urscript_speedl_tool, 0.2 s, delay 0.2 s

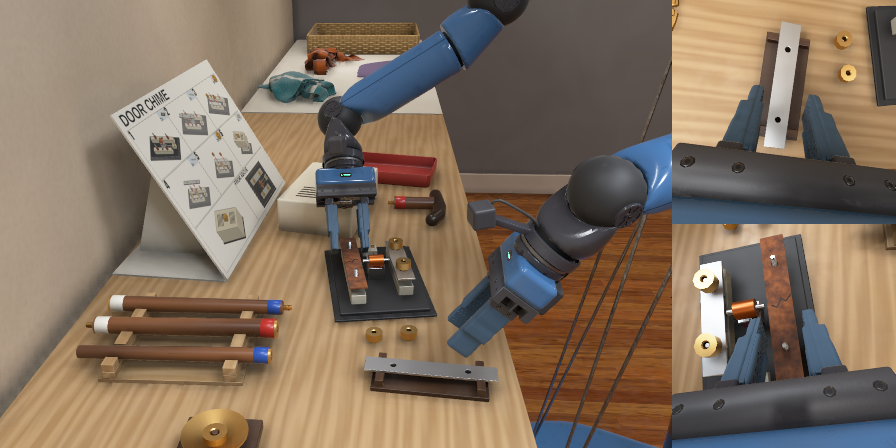R 16 456 905, 6 71 -71, -100 0 -9, 36. L 143 432 628, -57 81 10, 17 0 99, 40. Base. Camera 509, -1 42 91, 100 1 0

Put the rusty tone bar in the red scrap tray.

speedl(in_tool([-0.001, 0.000, 0.002, 0.00, 0.00, 0.00]), a=5) # right
rq_move(254) # right
speedl(in_tool([0.000, -0.002, -0.002, 0.00, 0.00, 0.00]), a=5) # left
rq_move(147) # left
set_base([0.000, 0.000, 0.00])
